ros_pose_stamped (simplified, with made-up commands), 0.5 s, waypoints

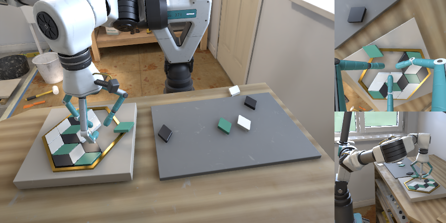R 561 -255 42, 0 -1 -100, 52 -85 1, 32, tips 0 -23 168, 19 11 167, -19 11 167. Base. Camera 994 -83 458, -77 1 -63, 5 100 -5
pose: {position: {x: 0.5612, y: -0.2553, z: 0.0416}, orientation: {x: 0.963, y: 0.271, z: -0.001, w: 0.005}}
gripper: {position: 0.0317}
thumb: {thumb_x: 0.0000, thumb_y: -0.0227, thumb_z: 0.1677}
index: {index_x: 0.0188, index_y: 0.0112, index_z: 0.1674}
middle: {middle_x: -0.0191, middle_y: 0.0113, middle_z: 0.1672}
base: {forward: 0.0000, left: 0.0000, turn_left: 0.000}

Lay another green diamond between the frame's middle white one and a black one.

pose: {position: {x: 0.5371, y: -0.1894, z: 0.0404}, orientation: {x: 0.940, y: 0.331, z: 0.010, w: 0.085}}
gripper: {position: 0.0484}
thumb: {thumb_x: 0.0000, thumb_y: -0.0301, thumb_z: 0.1681}
index: {index_x: 0.0265, index_y: 0.0153, index_z: 0.1679}
middle: {middle_x: -0.0263, middle_y: 0.0154, middle_z: 0.1676}
base: {forward: 0.0000, left: -0.0001, turn_left: 0.000}
